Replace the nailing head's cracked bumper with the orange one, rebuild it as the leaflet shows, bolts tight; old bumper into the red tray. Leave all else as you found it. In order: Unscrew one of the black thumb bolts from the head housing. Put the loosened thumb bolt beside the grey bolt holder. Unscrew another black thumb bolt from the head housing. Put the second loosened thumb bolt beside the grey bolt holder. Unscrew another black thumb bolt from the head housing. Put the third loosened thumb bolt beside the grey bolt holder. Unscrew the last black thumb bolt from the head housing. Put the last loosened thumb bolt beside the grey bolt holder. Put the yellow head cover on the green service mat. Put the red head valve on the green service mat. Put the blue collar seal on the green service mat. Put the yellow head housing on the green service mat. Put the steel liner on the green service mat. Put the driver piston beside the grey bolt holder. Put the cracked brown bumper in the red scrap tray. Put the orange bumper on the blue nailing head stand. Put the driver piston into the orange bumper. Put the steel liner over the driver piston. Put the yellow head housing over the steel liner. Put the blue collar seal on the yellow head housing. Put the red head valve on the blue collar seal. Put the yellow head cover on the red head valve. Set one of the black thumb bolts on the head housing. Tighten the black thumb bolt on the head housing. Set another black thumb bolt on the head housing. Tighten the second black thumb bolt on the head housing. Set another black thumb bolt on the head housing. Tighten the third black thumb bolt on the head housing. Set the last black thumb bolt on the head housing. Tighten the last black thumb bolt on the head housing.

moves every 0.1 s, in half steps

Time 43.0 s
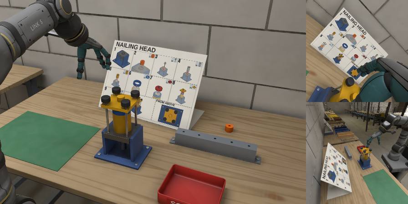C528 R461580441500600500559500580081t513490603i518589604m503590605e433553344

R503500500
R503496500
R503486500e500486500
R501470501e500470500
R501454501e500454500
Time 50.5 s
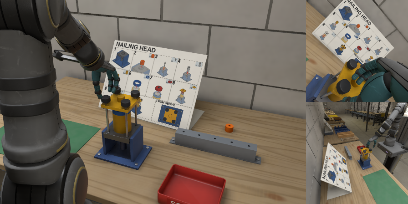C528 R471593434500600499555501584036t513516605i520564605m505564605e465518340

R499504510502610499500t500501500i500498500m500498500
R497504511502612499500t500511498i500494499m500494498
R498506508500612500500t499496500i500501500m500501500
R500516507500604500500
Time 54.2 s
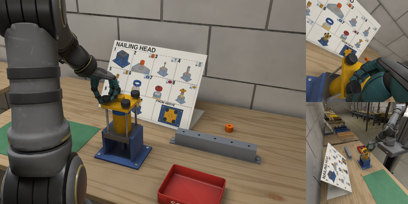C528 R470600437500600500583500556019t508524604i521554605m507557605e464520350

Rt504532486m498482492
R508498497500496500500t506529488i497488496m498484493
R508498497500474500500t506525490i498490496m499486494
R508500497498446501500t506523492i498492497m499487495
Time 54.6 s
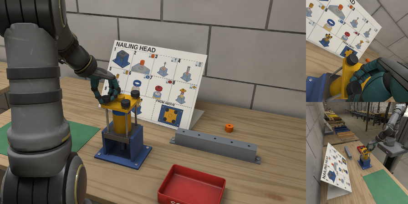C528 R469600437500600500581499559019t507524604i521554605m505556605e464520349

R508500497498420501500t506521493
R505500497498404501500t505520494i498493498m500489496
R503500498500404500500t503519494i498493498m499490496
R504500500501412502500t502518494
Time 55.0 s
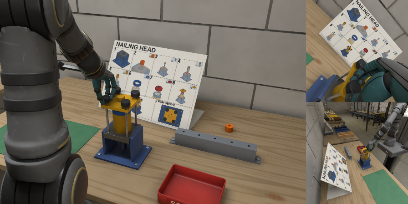C528 R470600437500600499548501588020t511523604i521555605m506556605e466518342

R504500500501422502500t501517495m499490497
R506500501500428500500
R504500500500428500500
R503500501500424500500
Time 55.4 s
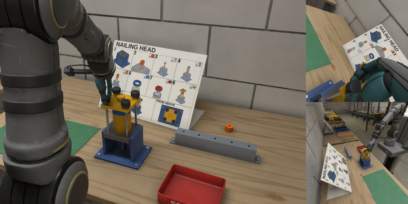C528 R470600437501600499497501600020t512523604i520556605m505556605e467518341

R504500502501418502500m500491497
R504500502501408502500t501516495
R504500502501392502500
R502498503501376502500
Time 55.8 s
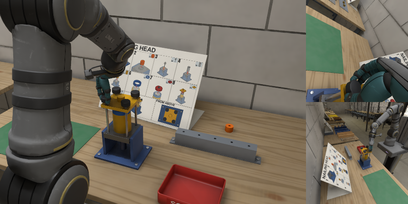C528 R470600437501600500447501585020t513523604i520556605m505556605e472519347

R502498503499366503500
R501498502499364503500
R503500501499364503500
R503500501499364503500
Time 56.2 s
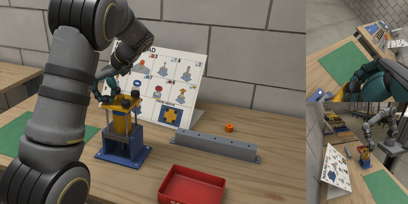C528 R470600437501600500402501522020t513522604i520555605m505555605e481527362

R503500501498362501500
R503500501498370501500
R503500501500388500500
R503498501500414500500
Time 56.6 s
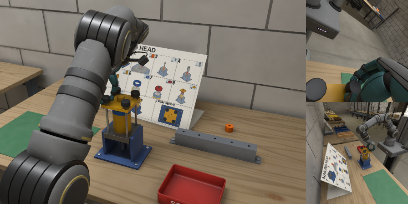C528 R470600437500600500415500448020t513523604i520556605m505555605e483540377

R501498502500448500500
hold
hold
hold
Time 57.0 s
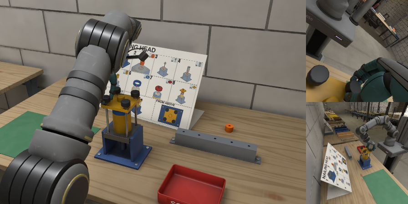C528 R470600437500600500429500430020t513523604i520556605m505556605e482543380

R503500501500514500500t499514496i499493498m500493497
R502500499500532500500t499506499i499497499m500497499
R502498499500570500500t500499500i500501500m500501500
R500498500500606500500i500501500
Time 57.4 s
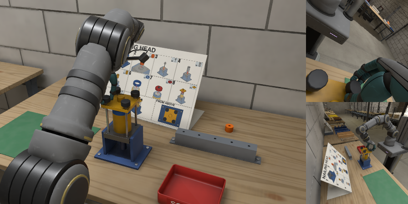C528 R470600437500600500418500443022t512522605i520556605m505557605e483540378

R501498502500630500500t501499500i500502500m500501500e496424418
R502498499500640500500t501498500i500502500m500502500
R502498499501642502500t501497500i500503500m500504500
R502498499501642502500t501497500m500503500
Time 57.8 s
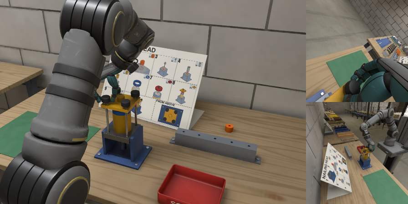C528 R470600437501600500402501518027t513519605i520559605m505559606e481528363

R502498499501642502500i500501500
R502498499500640500500t500499500m500501500
R503498498500626500500
R502498499501610502500t499500500i500501500
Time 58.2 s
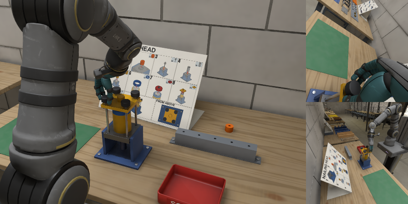C528 R470600437501600499447501585031t514517605i520560605m505561606e472519348

R502498499502598499500
R500498500502588499500
R498498501502578499500
R499498503503572501500
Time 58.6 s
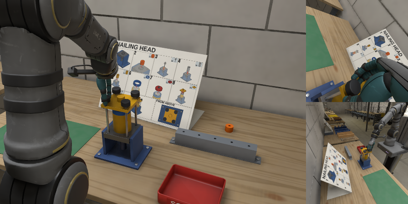C528 R470600436500600499499501600031t513517605i520561605m505561606e467518341

R501500502501572502500
R501498502500580500500
R504498502500588500500
R504496502501600497500
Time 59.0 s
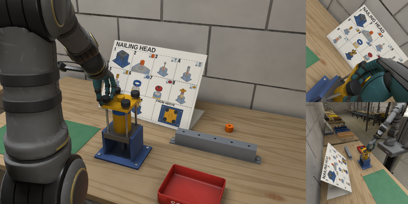C528 R470600436499600499543501590031t513517605i520561605m505561606e466518342

R504496502501614497500
R502498503501628497500
R502498503501638497500
R503500501501642497500
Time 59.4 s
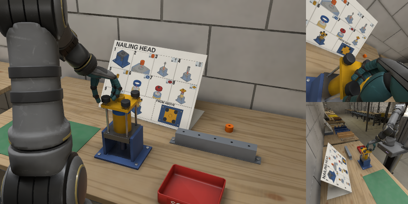C528 R470599437499600500592501540031t513517605i520561605m505561606e463521354

R502500499499642498500
R501502497498638501500
R501502497498622501500
R501502497498596501500
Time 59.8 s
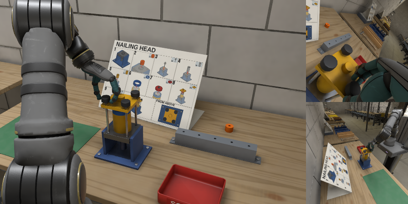C528 R470599437500600501592500460031t513517605i520561605m505561606e461531371

R502500499497558499500
R502500499
R502500499500508500500
hold
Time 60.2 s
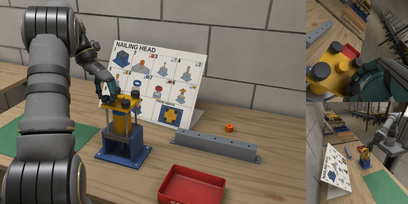C528 R470600437500600500579500438031t513517605i520561605m505561606e460536376

hold
hold
R502498499500498500500t500504500i500497500m500496500
R502498499500496500500t500506500i500495500m500494500
R502500499500492500500
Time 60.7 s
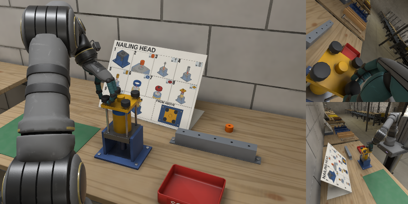C528 R470600437500600500579500438028t513519605i520560605m505559606e460535375

R503500501500484500500t500505500i500495500m500494500
R503500501500462500500t500500499i500495500m500499499
R503500501500438500500i500497500
R500500500500408500500t500508498i499498499m500496498
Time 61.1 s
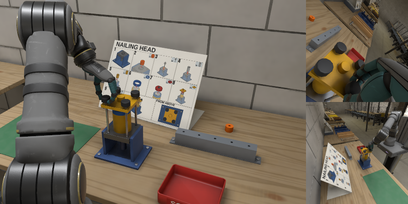C528 R470600437500600500589500455023t513520604i521555606m505556605e460532372

R500498500500384500500t501515497i499497499m500493498
R500498500500370500500t500514497
R502498499500366500500t500514497i499495499m500492498
R503498498500366500500t500515496i499494498m500491497
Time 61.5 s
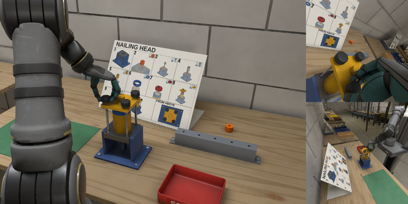C528 R470600437500600500597500525021t514522604i520555605m505556605e462523357

R503498498500368500500t500517495i499493498m500491497
R503498498500378500500
R502500499499388503500
R502500499499400503500t499516495
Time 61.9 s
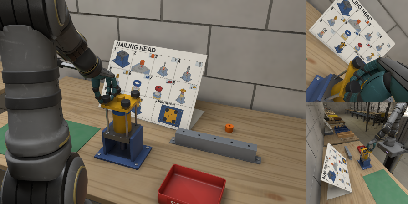C528 R470600437500600499553500585020t514523604i520555605m505556606e465518343

R504498500501412502500
R504498500501424502500
R506498501500430500500
R506500501500428500500
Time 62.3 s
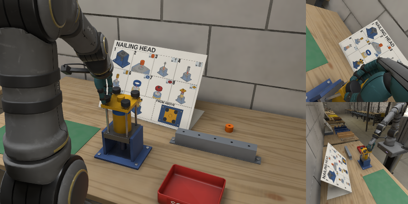C528 R470600437501600499506501600020t514523604i520555605m505556606e467518340

R506500501501420502500
R504498502500414504500
R504498502500402504500
R502498503499386503500
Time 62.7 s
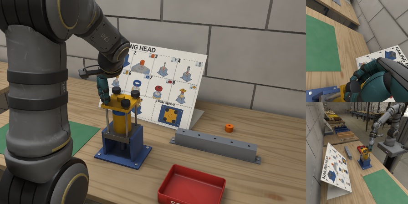C528 R470600436501600500458501591020t514523604i521556605m505556606e470519345

R502498503499374503500
R502498503499366503500
R502498503499364503500
R502498503499364503500
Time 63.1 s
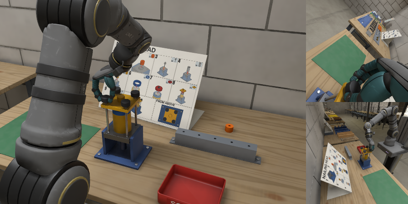C528 R470600437502600501406501535020t514523604i520555605m505556606e478525359

R502498503498366504500
R502498503497366502500
R502498503498374501500t497516496
R501498502498392501500
